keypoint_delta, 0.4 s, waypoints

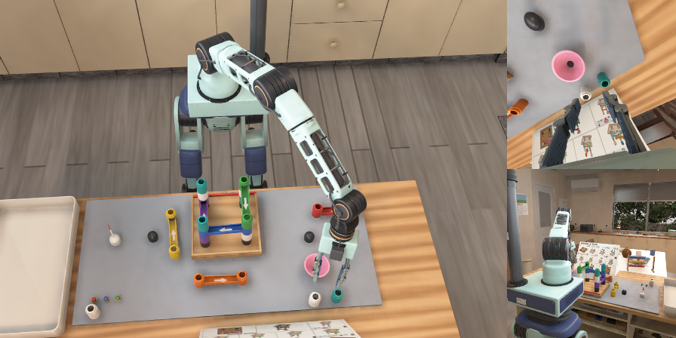R 233 1412 566, -8 95 -29, 97 1 -25, 53. Base. Camera 1541, 1 83 55, 100 -1 0

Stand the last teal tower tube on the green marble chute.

R539549488500497491500496492 B500500500
